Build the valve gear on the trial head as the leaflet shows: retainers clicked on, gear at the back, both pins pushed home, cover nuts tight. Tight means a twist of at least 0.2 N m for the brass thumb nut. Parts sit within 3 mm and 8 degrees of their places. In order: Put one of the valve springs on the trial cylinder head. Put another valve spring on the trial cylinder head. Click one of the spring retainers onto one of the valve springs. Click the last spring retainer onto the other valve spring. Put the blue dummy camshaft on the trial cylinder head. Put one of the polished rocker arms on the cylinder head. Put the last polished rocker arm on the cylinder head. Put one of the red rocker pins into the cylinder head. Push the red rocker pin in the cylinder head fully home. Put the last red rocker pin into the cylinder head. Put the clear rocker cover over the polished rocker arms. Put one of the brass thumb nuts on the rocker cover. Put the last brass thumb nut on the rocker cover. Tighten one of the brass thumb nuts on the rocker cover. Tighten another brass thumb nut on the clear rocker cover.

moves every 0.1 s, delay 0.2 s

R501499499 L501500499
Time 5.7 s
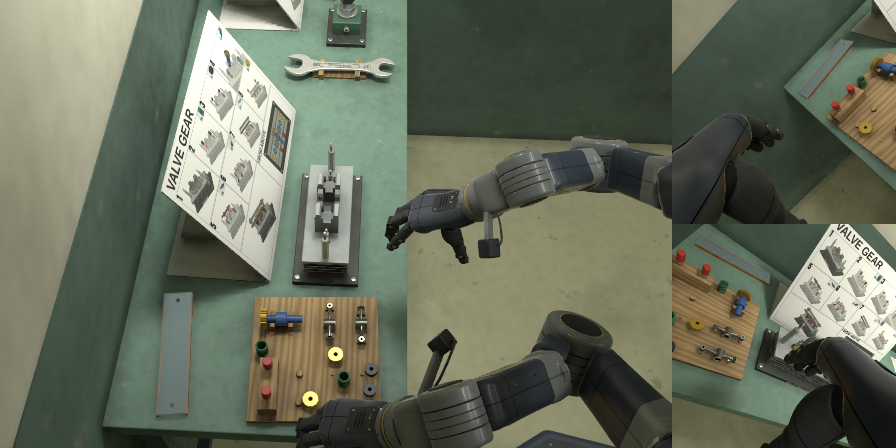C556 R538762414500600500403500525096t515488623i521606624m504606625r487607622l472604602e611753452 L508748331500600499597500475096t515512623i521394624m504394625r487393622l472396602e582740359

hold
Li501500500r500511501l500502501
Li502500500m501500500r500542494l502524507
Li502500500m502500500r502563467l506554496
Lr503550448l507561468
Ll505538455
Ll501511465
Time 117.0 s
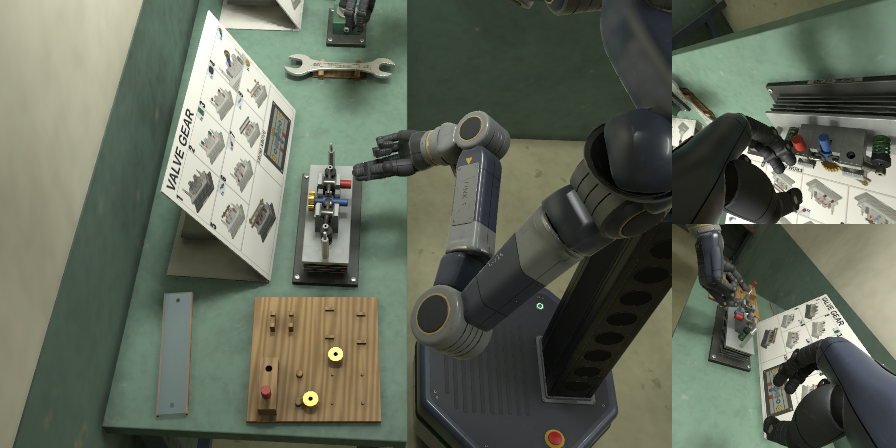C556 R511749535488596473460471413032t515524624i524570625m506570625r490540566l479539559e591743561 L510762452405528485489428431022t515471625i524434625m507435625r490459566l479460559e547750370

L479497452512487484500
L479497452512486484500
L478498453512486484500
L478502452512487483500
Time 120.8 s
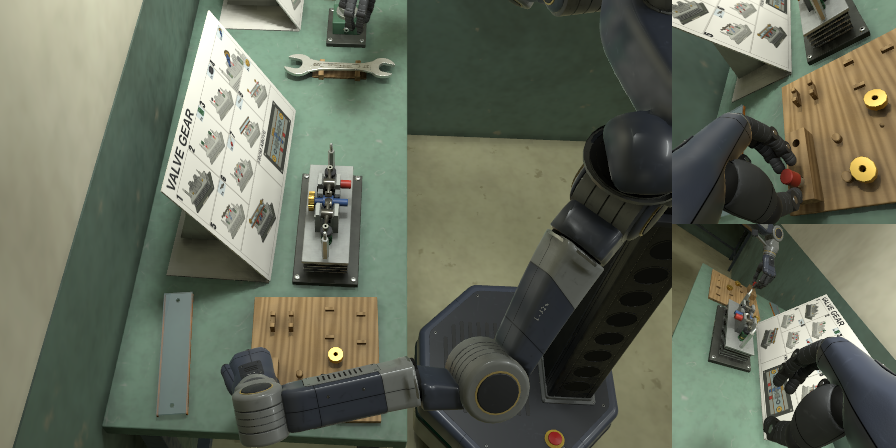C556 R511749535488596474460471413032t515524624i524570625m506570625r490540566l479539559e591744561 L473788363500600500530500405022t515471625i524434625m507435625r490459566l479460559e553739349

Lt500494500i500505500m500505500
Lt500494500i499505500m500505500
Lt500495500i499505500m500505500
Lt500499500i500505500m500505500
Li500501500m500505500
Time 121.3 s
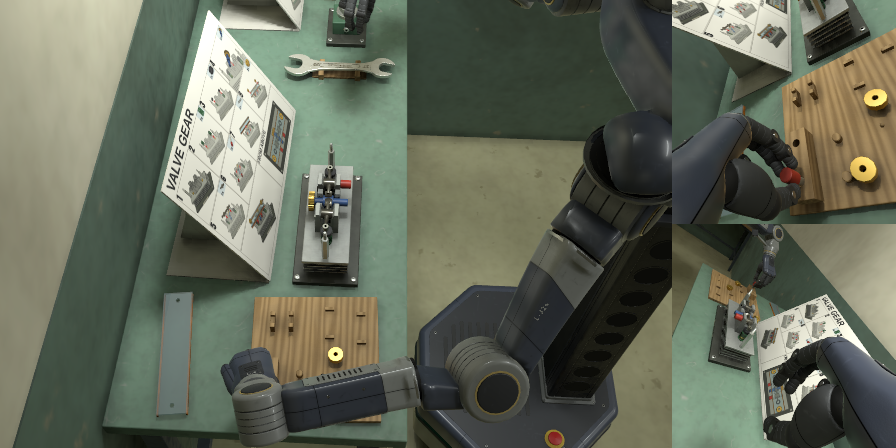C556 R511749535488596474460471413032t515524624i524570625m506570625r490540566l479539559e591744561 L473788363500600500530500405012t515466625i524439625m507440625r490459566l479460559e553739349

Lt501494498i500502499m500501499
Lt502486496i499504498m499503498r500500498l500500498
Lt502484495i499506498m499504497r500500497
Ll501500497
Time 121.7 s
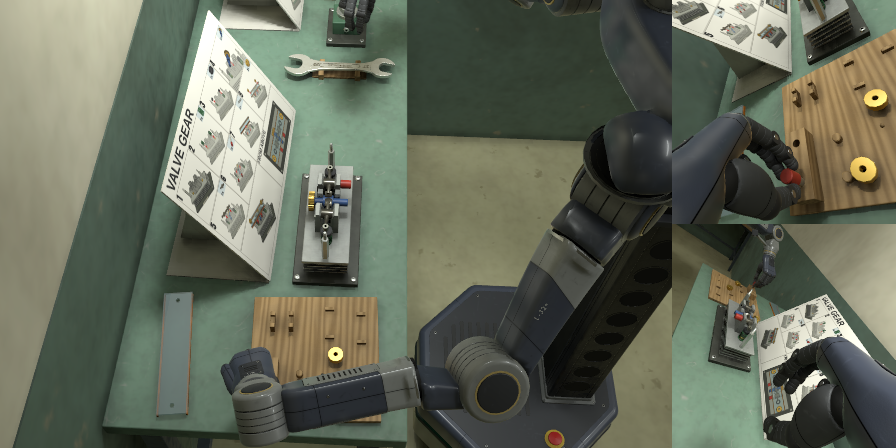C556 R511749535488596474460471413032t515524624i524570625m506570625r490540566l479539559e591744561 L473788363500600500530500405009t515465625i524441626m506442625r490459566l479460559e553739349

Li498508498r500500497
Li498508497r500500497l501499498
Ll500500498
Lr500500497l500500498
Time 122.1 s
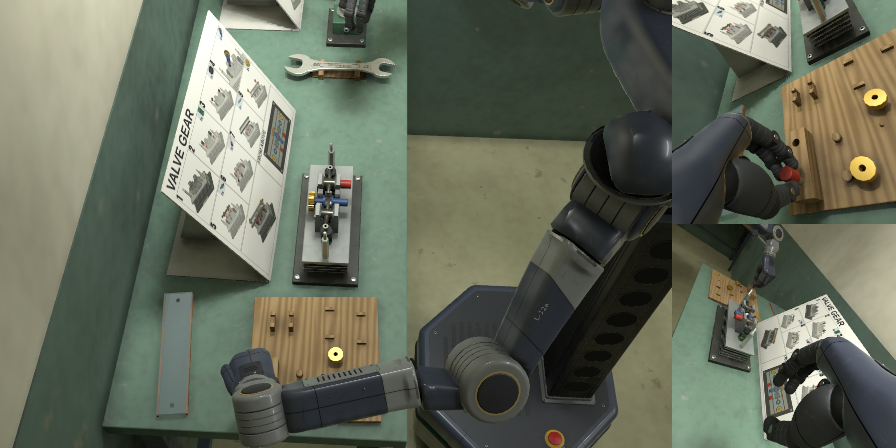C556 R511749535488596474460471413032t515524624i524570625m506570625r490540566l479539559e591744561 L473788363500600500530500405007t515464624i524440626m506443624r490460561l479460555e553739349

Lt502486495i498508497l500500498
L501498500i498509497m500504498r500499497l500499498
L501489500r500499497l500499498
L501479501t502486495m500505498l500499498
L502473501t502485495r500499498
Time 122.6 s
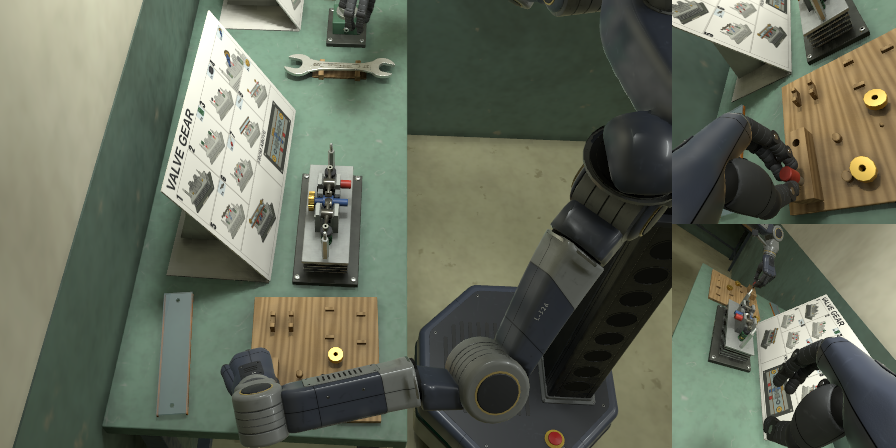C556 R511749535488596474460471413032t515524624i524570625m506570625r490540566l479539559e591744561 L473786363500600500530500405007t514463624i524440625m506443624r490459558l478459552e553739349

L505473502500501501500i498510497l500499499
L515479511496505507500r500498499
L525487521491510512500
L532492527488512515500e533523497
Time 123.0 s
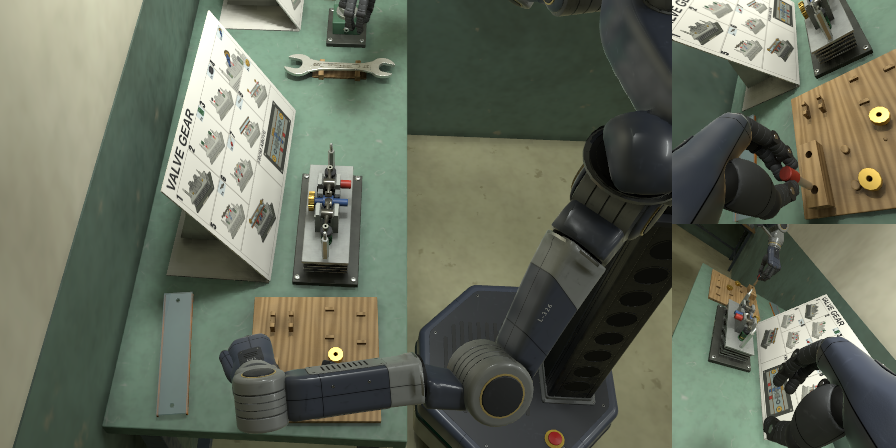C556 R511749535488596474460471413032t515524624i524570625m506570625r490540566l479539559e591744561 L476776366496600497527498404007t514463624i524440626m506443625r490458556l478458551e556739347

L537495531487514518500t502484494i498511496
L540497534486516519500m500506498
L542498536485517520500
L543499537485518521500
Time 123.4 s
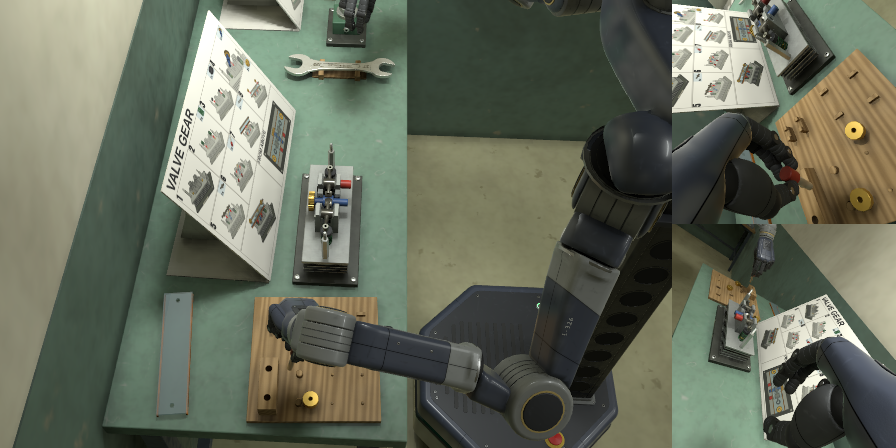C556 R511749535488596474460471413032t515524624i524570625m506570625r490540566l479539559e591744561 L488773377471594482511485402007t514463624i524440626m506443625r490457556l478458551e568748347

L543499537485517521500e546526525
L541499534486516519500e547523531
L532499528488513516500e541520535
L523498523491511513500e533509521
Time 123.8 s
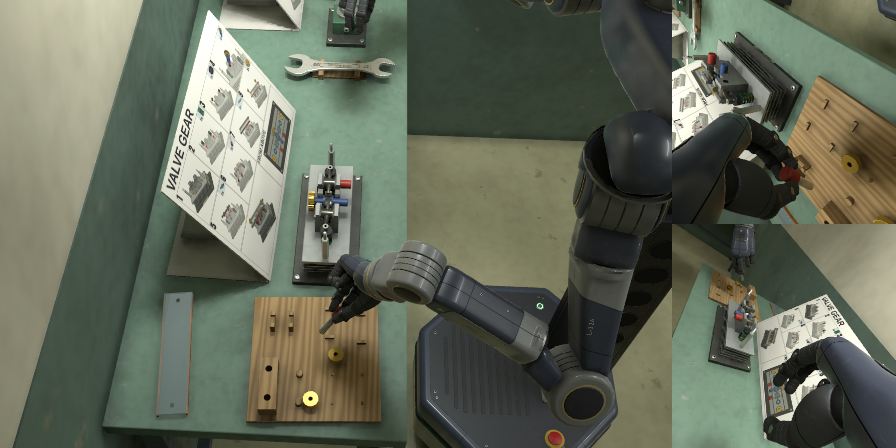C556 R511749535488596474460471413032t515524624i524570625m506570625r490540566l479539559e591744561 L505772393438574473495462408006t514463624i523440626m506444625r490457556l478458551e588761357

L520500520492510511500e526492491
L520503522491510512500e519478465
L522506529488512514500e506471454
L522508535487515517500e491472459
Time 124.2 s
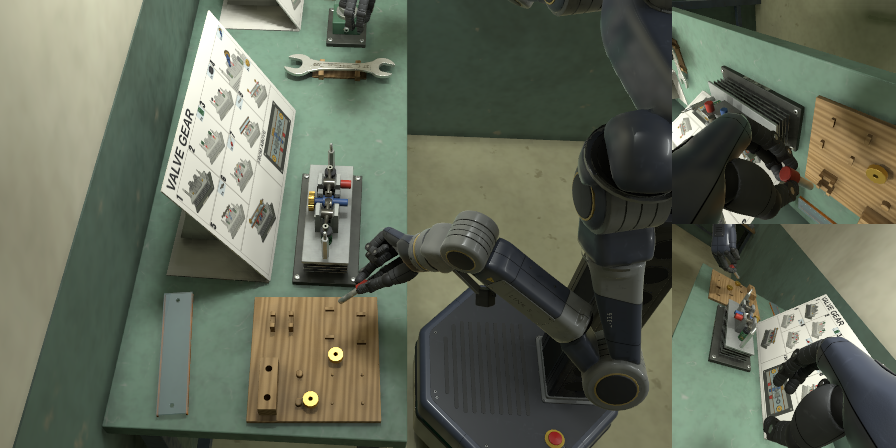C556 R511749535488596473460471413032t515524624i524570625m506570625r490540566l479539559e590744561 L515771406418552475490444418006t514463624i524440626m506444625r490457556l478458551e607762359

L517508537488515517500e479482474
L511509535489513515500e469493488
L507510534489513515500e453495493
L504511537487514518500e439497501
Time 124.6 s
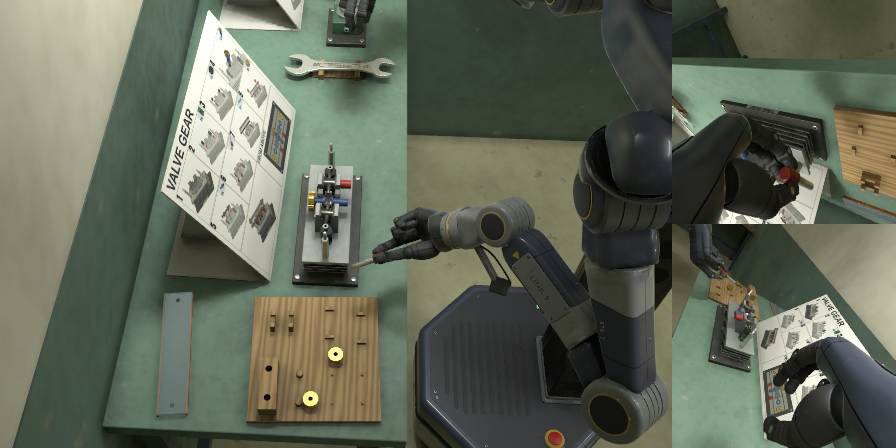C556 R511748535488596474460471413032t515524624i524570625m506570625r490540566l479539559e590743561 L521774422404526486490426433006t514463624i523440626m506444625r490457556l478458551e598754347

L501512541486515520500e442503515
L496511535491511514500e461507521
L491508523496505505500e477507518
L492504511e488504510
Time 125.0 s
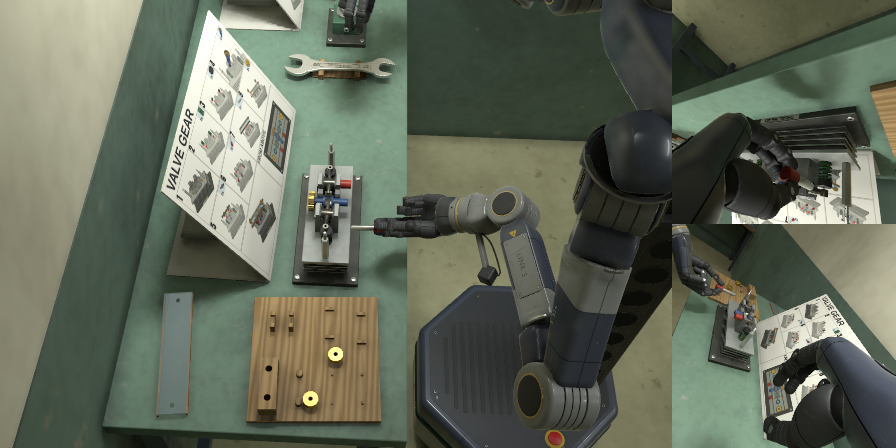C556 R511749535488596474460471413032t515524624i524570625m506570625r490540566l479539559e590743561 L520778439400501503498414449006t514463624i524440626m506444625r490457556l478458551e576755352

hold
hold
hold
hold
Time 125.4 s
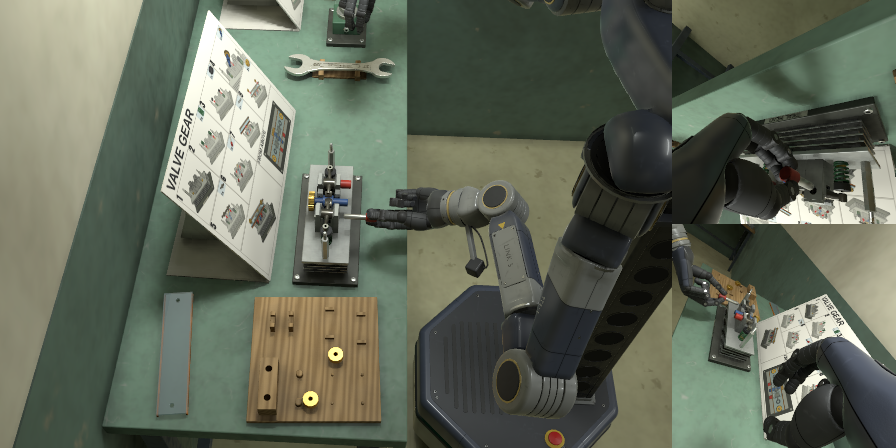C556 R511749535488596474460471413032t515524624i524570625m506570625r490540566l479539559e591744561 L518780443400500504498413450006t514463624i524440626m506444625r490457556l478458551e573756354

Lt501485495i498512496
L500499500
L499497500500501498500
L498495500500501496500
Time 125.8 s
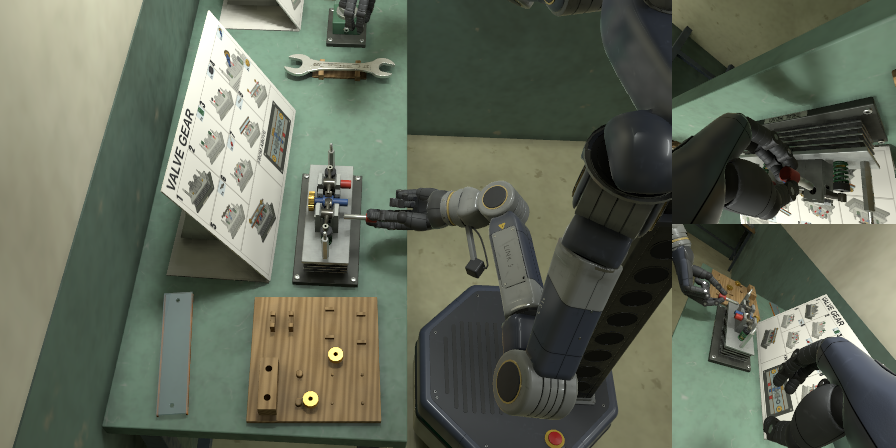C556 R511749535488596474460471413032t515524624i524570625m506570625r490540566l479539559e591743561 L518779443400500504498413450006t514463624i524441626m506444625r490457556l478458551e573756354

L497495500500501495500
L497495500500501496500
L497497500
L496499499
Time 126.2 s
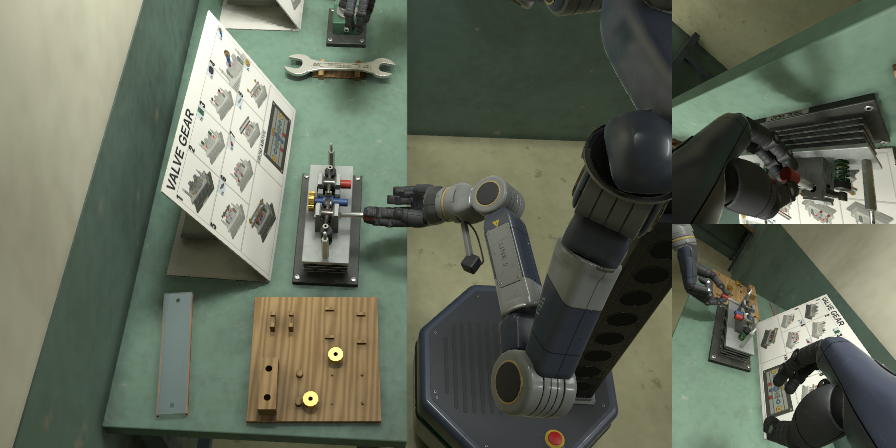C556 R511749535488596474460471413032t515524624i524570625m506570625r490540566l479539559e591743561 L516778443400507506491414451006t514464624i524441626m506444625r490457556l478458551e572756354

L496500499
L497500499
hold
hold
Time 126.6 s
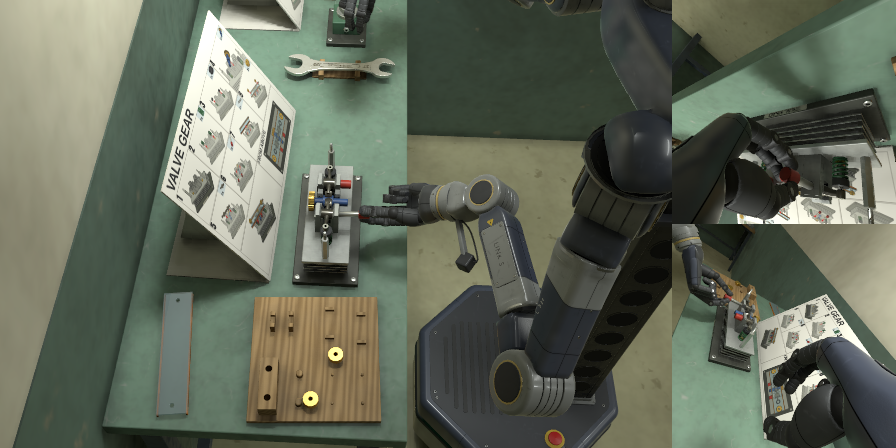C556 R511749535488596474460471413032t515524624i524570625m506570625r490540566l479539559e591743561 L514778443400507506491414451006t514464624i524441626m506444625r490457556l478458551e572756355

L501499499
hold
Lt503484494
hold
hold
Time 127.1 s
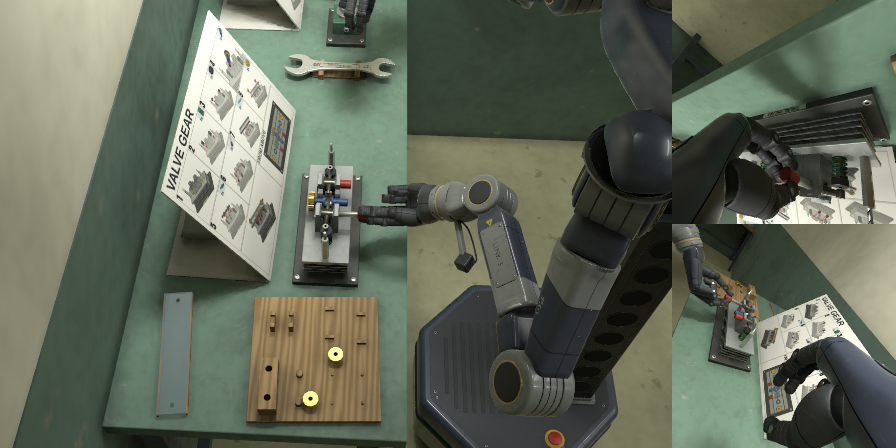C556 R511749535488596474460471413032t515524624i524570625m506570625r490540566l479539559e591744561 L514778443400507506491414451006t514464624i524441626m506444625r490457556l478458551e572756355

L498499499
L494499499
L491499499
L490499500
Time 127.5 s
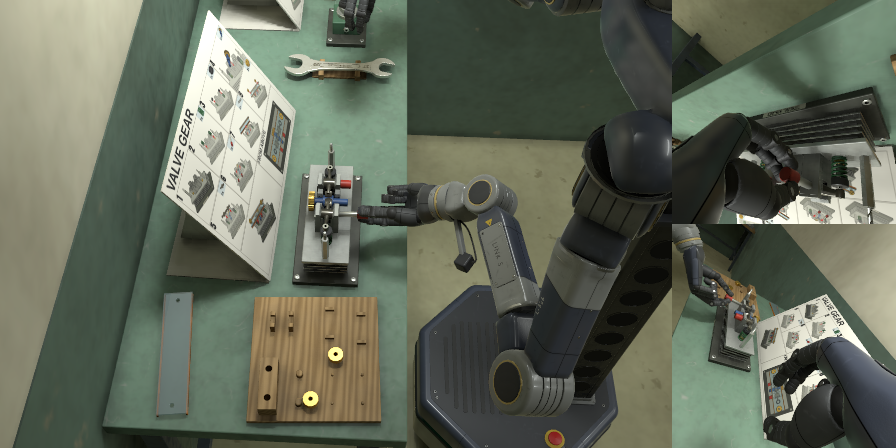C556 R511749535488596474460471413032t515524624i524570625m506570625r490540566l479539559e591744561 L513778443400507506491413451006t514463624i524441626m506444625r490457556l478458551e571756355

L488499500e500502503
L488499500e501502503
L491499500e499501502
L494499500t502485495i498513495
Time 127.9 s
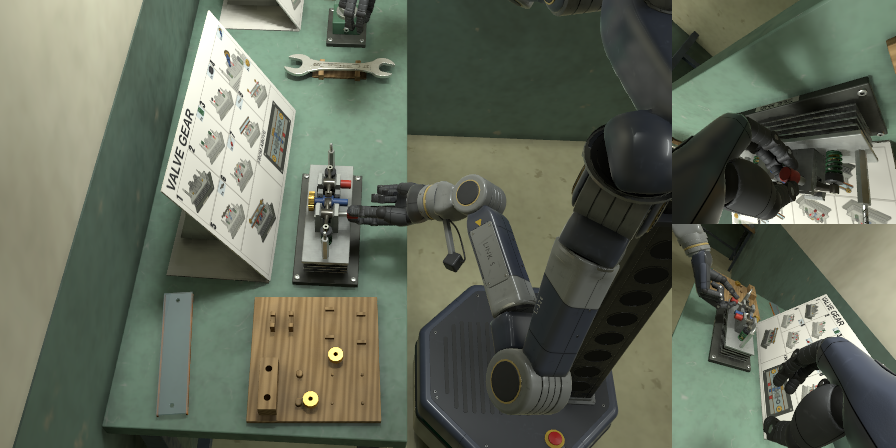C556 R511749535488596474460471413032t515524624i524570625m506570625r490540566l479539559e591743561 L508778443400507506491413451006t514463624i524441626m506444625r490457556l478458551e571756356

L497499499
hold
hold
Lt502489497i497509497m500504498
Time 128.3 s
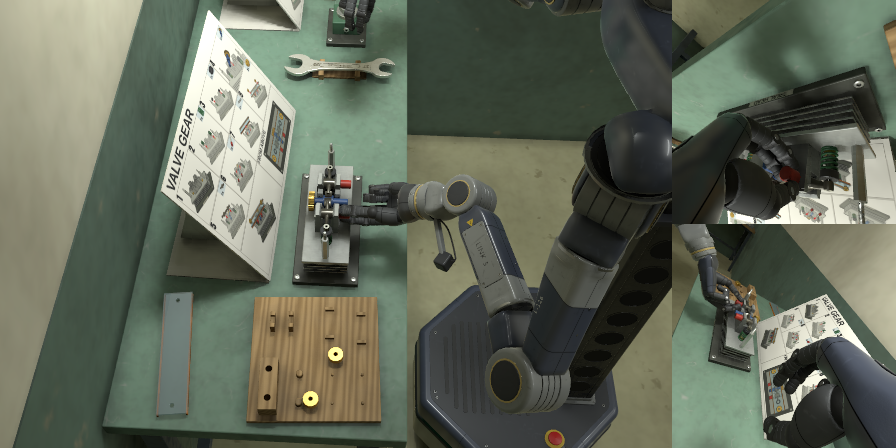C556 R511749535488596474460471413032t515524624i524570625m506570625r490540566l479539559e591743561 L506778443400507506491414451006t514463624i525441626m506444625r490457556l478458551e570757356

Lt501496499i499503499m500501499
Lt500501500i500499500m500499500
Lt500502500i500498500m500498500
Lt500503500i500498500m500497500
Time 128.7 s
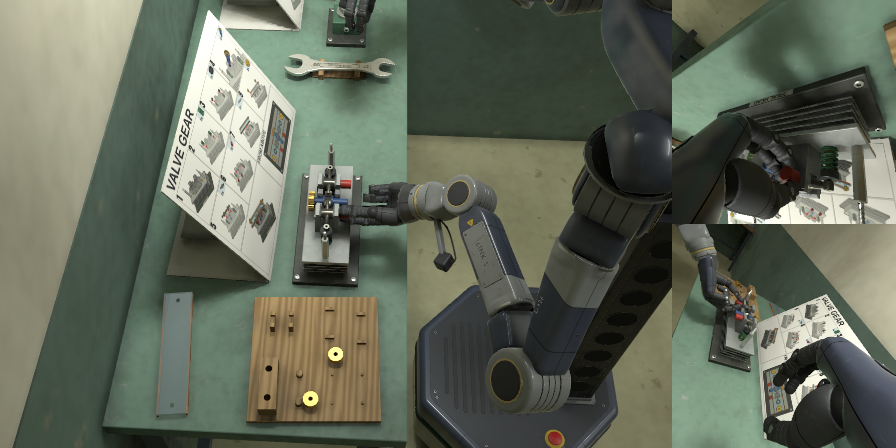C556 R511749535488596474460471413032t515524624i524570625m506570625r490540566l479539559e590743561 L506778443400507506491413451007t514464624i525440626m506443625r490457556l478458551e570757356

Lt500504500i500497500m500496500
Lt500505500i500497499m500493500r500502504l500502504
Li499498499m500493501l500501503
Lt501502500i499500500m500495501r500502507l501502506
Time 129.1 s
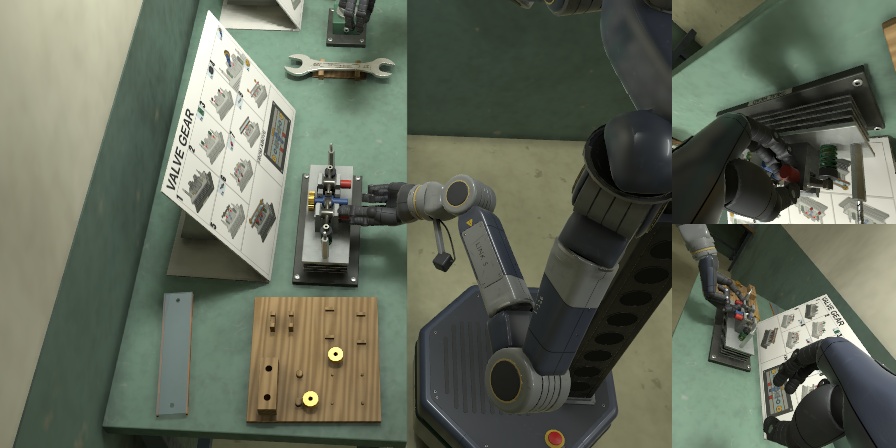C556 R511749535488596474460471413032t515524624i524570625m506570625r490540566l479539559e590743561 L505778443400507506491413451014t514467624i525436626m506440625r490457556l478458551e570756356

Li499501500m500497501r500500504l500500503
L503500499r500500504l500500503
L511500499l500500502
L519499496502499499500t500505500i500496500m500495500r500500502
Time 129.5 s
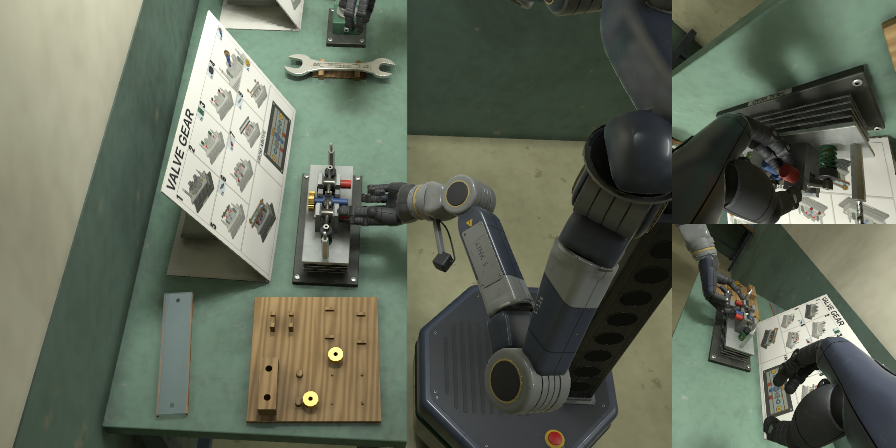C556 R511749535488596474460471413032t515524624i524570625m506570625r490540566l479539559e591743561 L505778443400507506491413451020t515470624i524435625m506434626r490459563l478460557e570756356

L520496486507492496500t500513500i500487500m500489499
L517493475513485492500t500521500i500480500m500482499r500501501l501500501
L512492468517480490500m500486500r500501501
L508491464520477489500l500501501e529497486
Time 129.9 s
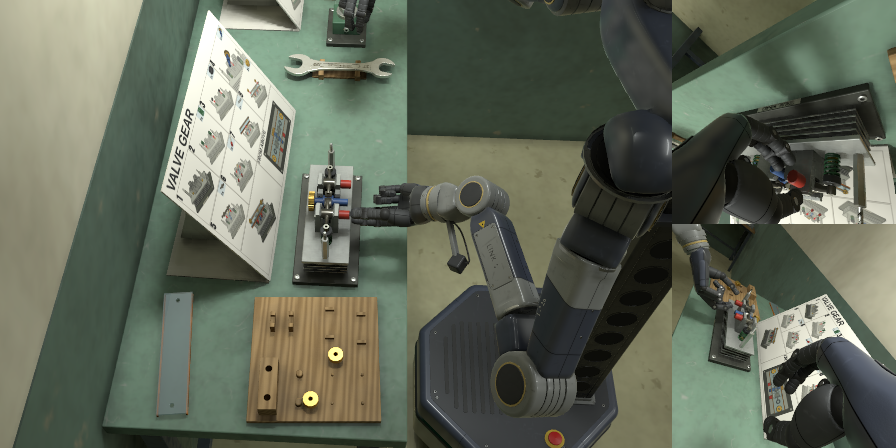C556 R511749535488596473460471413032t515524624i524570625m506570625r490540566l479539559e591744561 L512777439401511499491418443037t515478624i524427625m506426625r490459565l478460558e576755352

L506490463521477488500l500501501e533496487
L504490464520477488500
L499491467520477488500
L492493470520477488500
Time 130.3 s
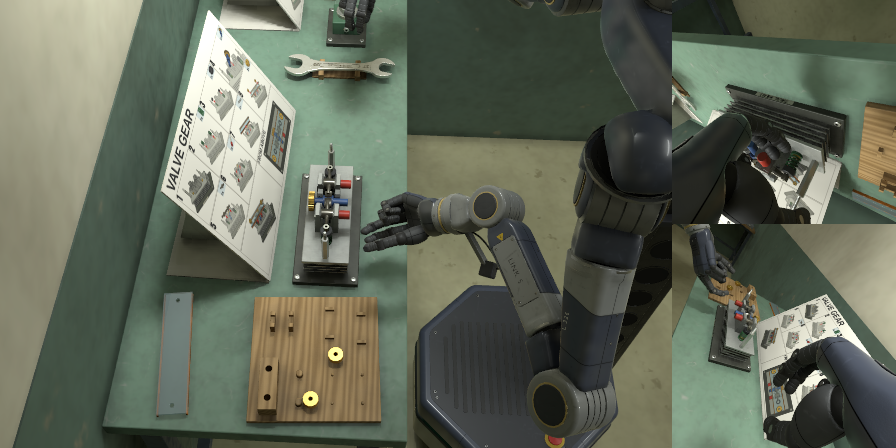C556 R511749535488596473460471413032t515524624i524570625m506570625r490540566l479539559e590744561 L516774423409533473503440420062t515492624i524415625m506415625r490460566l479461560e589753346

L485494473520476488500
L478495475521476488500e509520525
L472497478520477489500
L468499481519478489500e482518528
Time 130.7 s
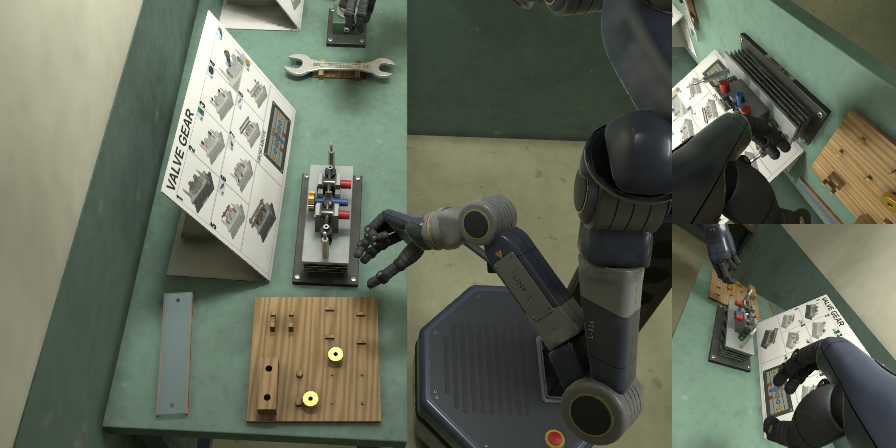C556 R511749535488596474460471413032t515524624i524570625m506570625r490540566l479539559e590743561 L513772409431559458526466410062t515492624i524415625m506415625r490460566l479461560e596758352

L464501483520478488500e470509517
L461500482520477489500e464500507
L460499481520477489500e464493499
L461499481520477489500e465489495
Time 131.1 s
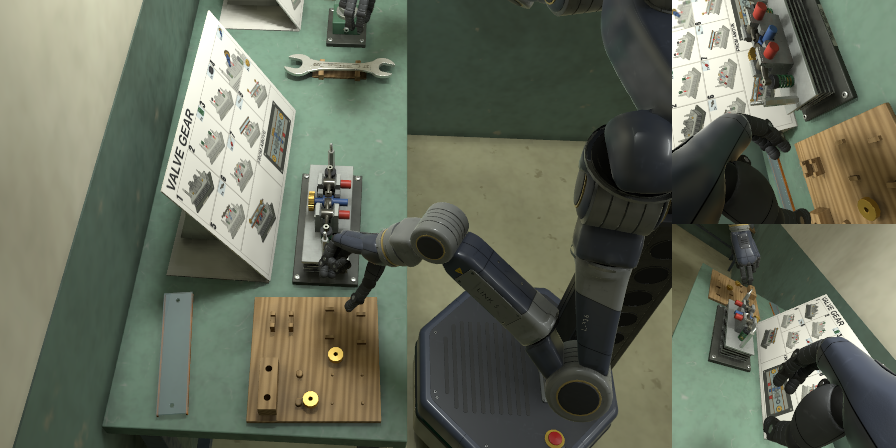C556 R511749535488596474460471413032t515524624i524570625m506570625r490540566l479539559e590743561 L499773401459582461552487416062t515492624i524415625m506415625r490460566l479461560e584762359

L461500481520476490500e468487495
L460501481520476490500
L460502483520477490500
L460504485518477491500
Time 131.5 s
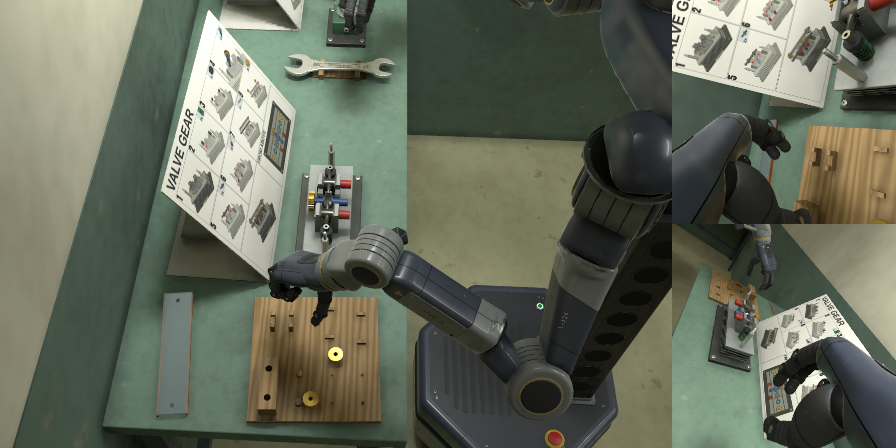C556 R511749535488596474460471413032t515524624i524570625m506570625r490540566l479539559e591744561 L484774394483596477575497434062t515492624i524415625m506415625r490460566l479461560e573758358

L456508488511479495500
L453511491504480499500
L451513494500481501500
L450514497498481502500e467481513
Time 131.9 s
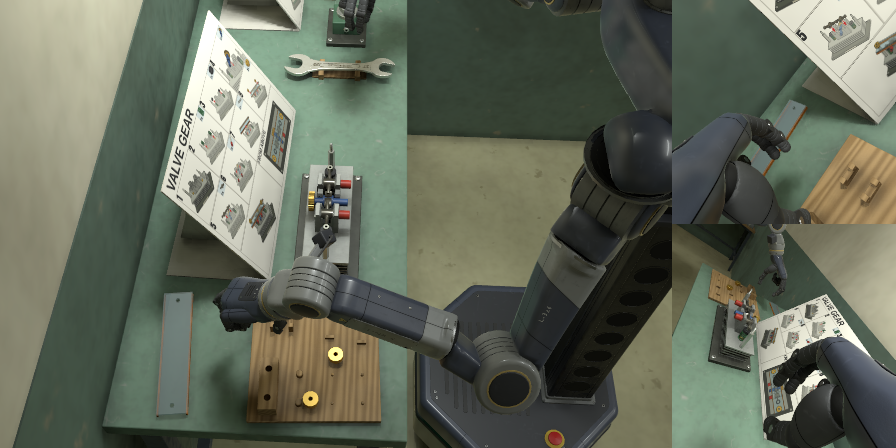C556 R511749535488596474460471413032t515524624i524570625m506570625r490540566l479539559e591743561 L464777389501600501594499467062t515492624i524415625m506415625r490460566l479461560e556751359

L451514498498481502500
L453514498498482502500
L462511498498486502500
L473507497498490502500
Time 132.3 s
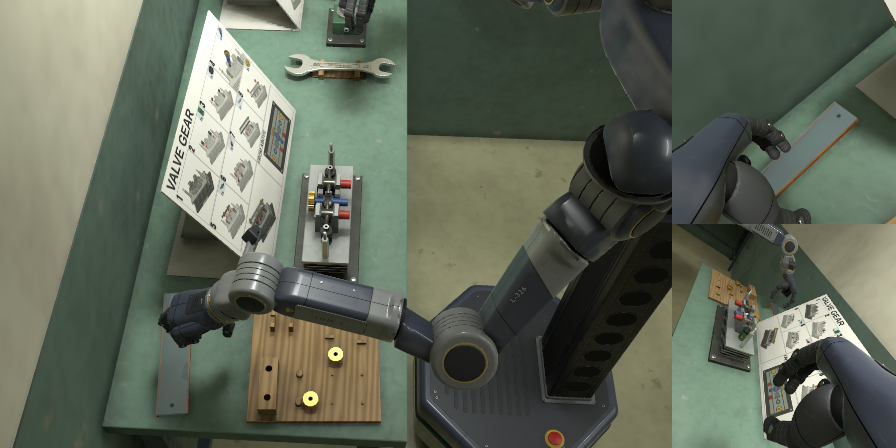C556 R511749535488596474460471413032t515524624i524570625m506570625r490540566l479539559e591744561 L442784388501600501600499495062t515492624i524415625m506415625r490460566l479461560e541742367

L486502496499494502500
L496499496
hold
hold
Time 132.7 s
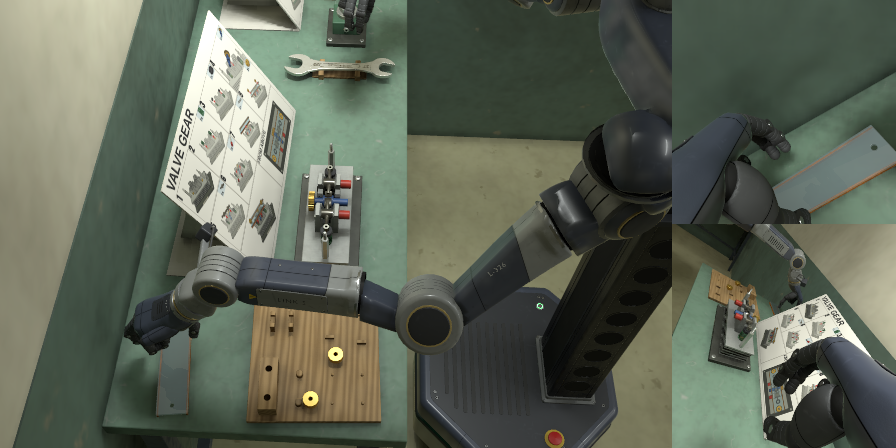C556 R511749535488596474460471413032t515524624i524570625m506570625r490540566l479539559e591744561 L431787387501600501600499508062t515492624i524415625m506415625r490460566l479461560e535737372

hold
hold
L502510498
L502521498499501500500
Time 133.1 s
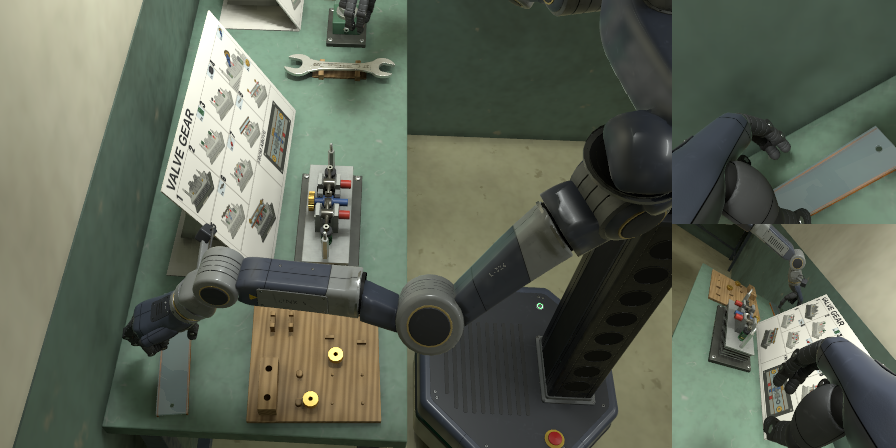C556 R511749535488596474460471413032t515524624i524570625m506570625r490540566l479539559e591744561 L431787387500600500600500508062t515492624i524415625m506415625r490460566l479461560e535737372

L502524498
L502521499
L502517499
L501511499
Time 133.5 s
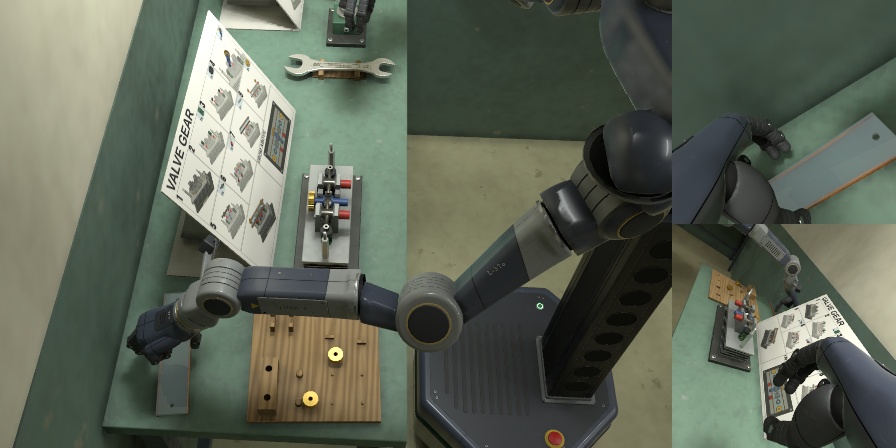C556 R511749535488596474460471413032t515524624i524570625m506570625r490540566l479539559e591744561 L432797386500600500600500507062t515492624i524415625m506415625r490460566l479461560e535739375

L501505499
hold
hold
hold
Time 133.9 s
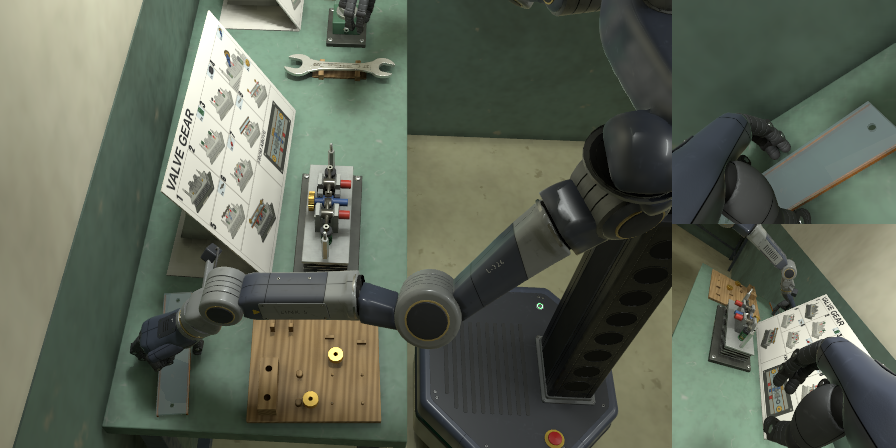C556 R511749535488596474460471413032t515524624i524570625m506570625r490540566l479539559e591744561 L432800386500600500600500507062t515492624i524415625m506415625r490460566l479461560e535740376

Lt500494500i500505500m500505500
hold
Lt500494500i500505500m500505500
Lt500496500i500505500m500505500
Lt500496500i500505500m500505500
Lt500501500i500501500m500505500
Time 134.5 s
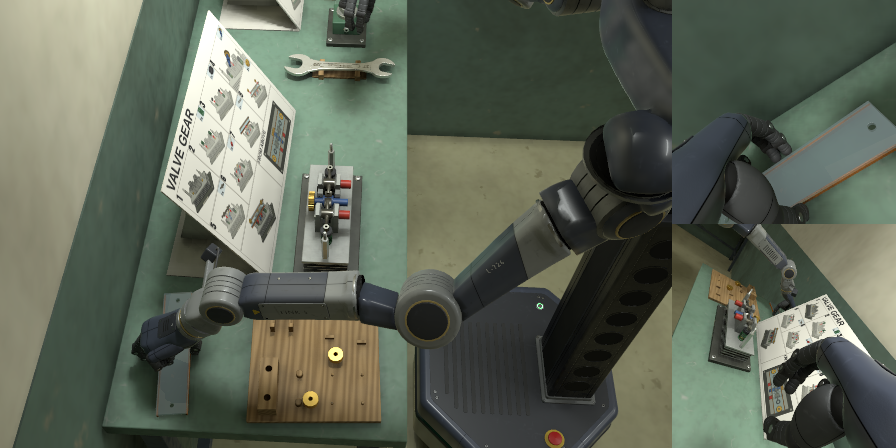C556 R511749535488596474460471413032t515524624i524570625m506570625r490540566l479539559e591744561 L432800386500600500600500507051t515486624i524421625m506420625r490460566l479461560e535740376

Lt500496500i500501500m500501500
Lt501489499i500504500m500503499r500499498l500499498
Lt501481497i499507499m500506498r500500497l501500497
Li499508499m500508498l501500497
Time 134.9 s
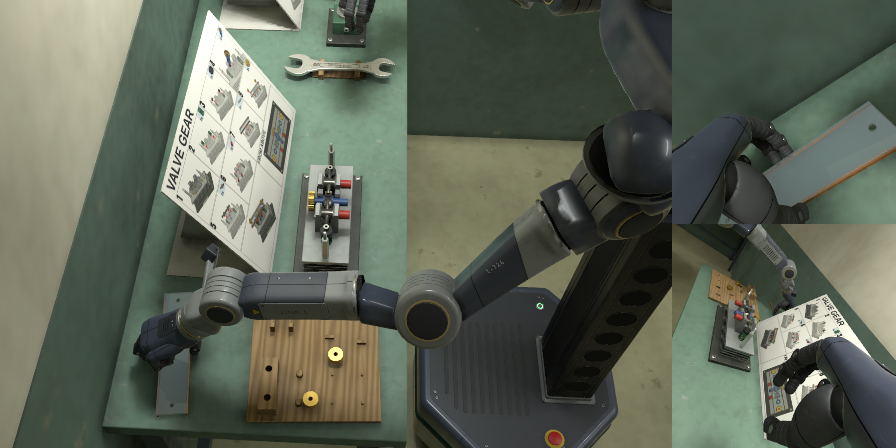C556 R511749535488596474460471413032t515524624i524570625m506570625r490540566l479539559e591744561 L432800386500600500600500507048t515485624i524423625m506423626r490460565l479461559e535740376

Lt501482497i499510498m500510497r500500497l501499497
Lr500500497l501500497
Ll500500498
Lm499509498r500500497l500500498
hold
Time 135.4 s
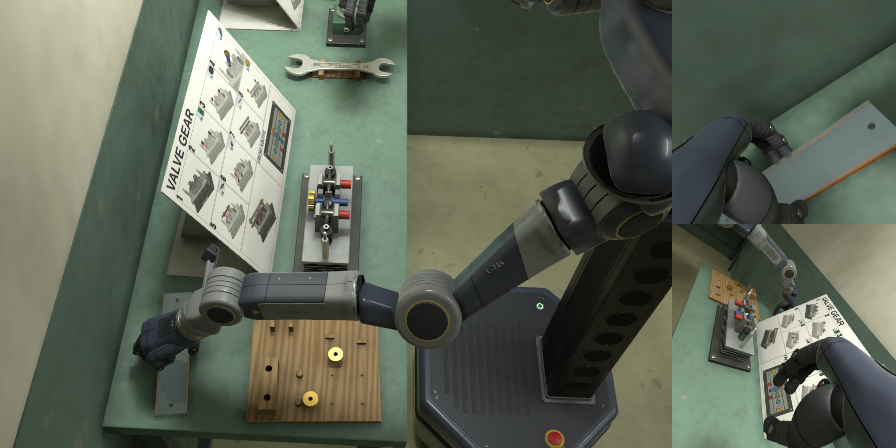C556 R511749535488596474460471413032t515524624i524570625m506570625r490540566l479539559e591744561 L432800386500600500600500507046t515484624i524423625m507423625r491460561l479460555e535740376

Lr499499497l500499498
L502498500
L501492500
L502485499r500499499l500499499
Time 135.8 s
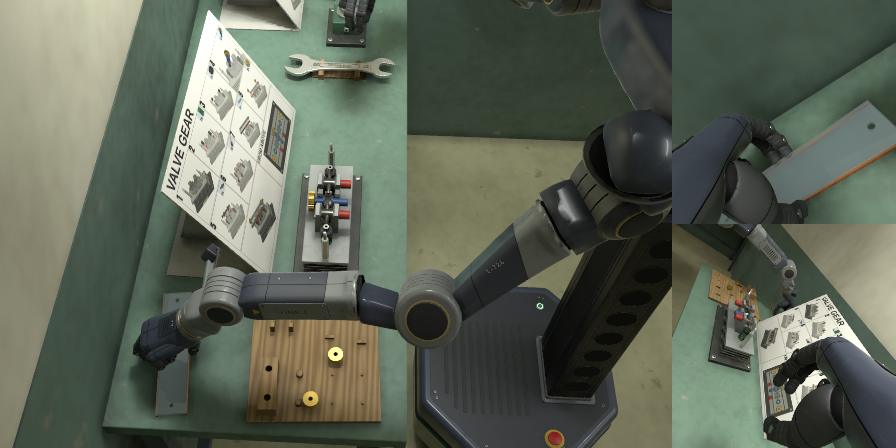C556 R511749535488596474460471413032t515524624i524570625m506570625r490540566l479539559e591744561 L432800386500600500600500507046t515484624i524423625m506423625r490459558l479459552e535740375

L506473499
L513465499e507501483
L527465499500501500500m500509498r500499499
L541469499
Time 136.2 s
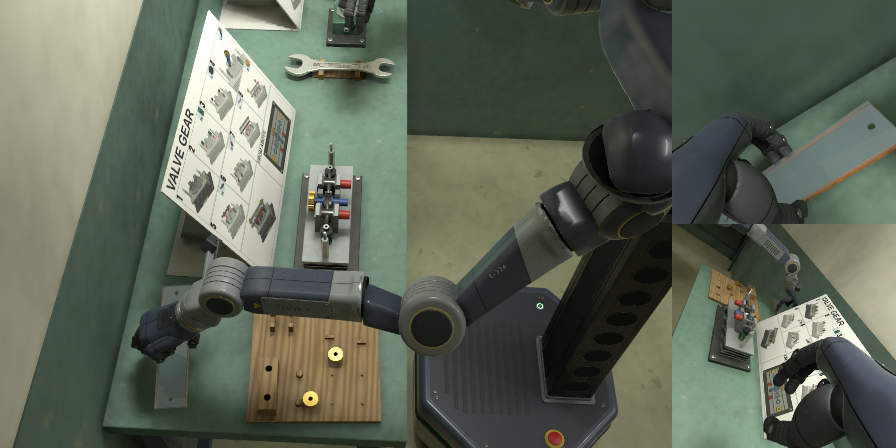C556 R511749535488596474460471413032t515524624i524570625m506570625r490540566l479539559e591744561 L433792386499600499600501507046t515484624i524423625m506423625r490459557l478459552e536740373

L546471499501502499500
L547472499501502499500
L547474501500502499500e525513487
L547475504500502499500e522511490
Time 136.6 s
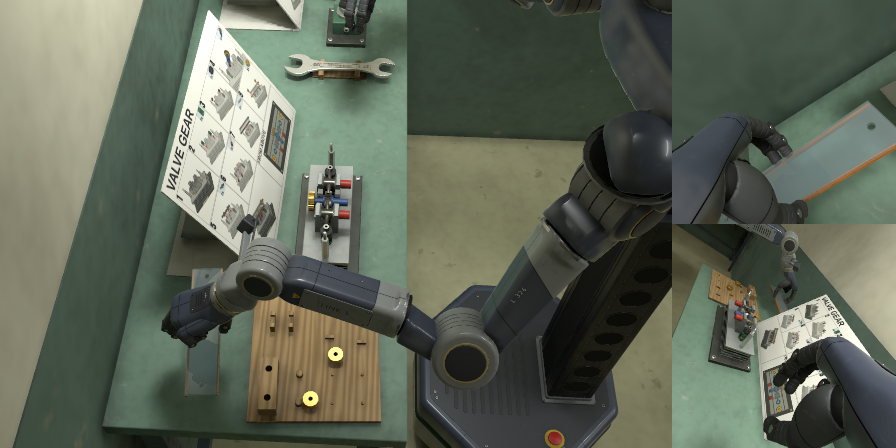C556 R511748535488596473460471413032t515524624i524570625m506570625r490540566l479539559e591744561 L453776386499600500600501505046t515484624i524423625m506423625r490458556l478458551e550749363

L547477511500502499500e518510495
L545479519500502499500
L540484530500502498500
L534489538500502498500
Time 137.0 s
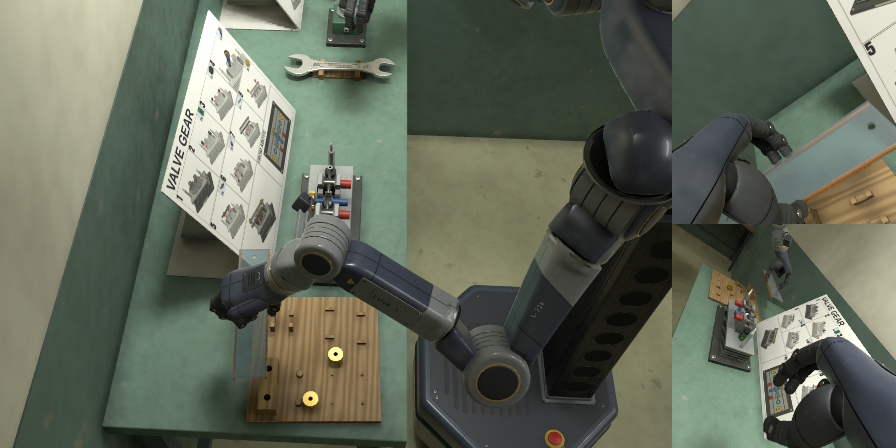C556 R511749535488596474460471413032t515524624i524570625m506570625r490540566l479539559e591744561 L473766392498600500600502502046t515484624i524423625m506423625r490458556l478458551e560754360

L528494545500502499500
L523497549500502499500
L520499550500502499500e485498516
L520500549e483496517
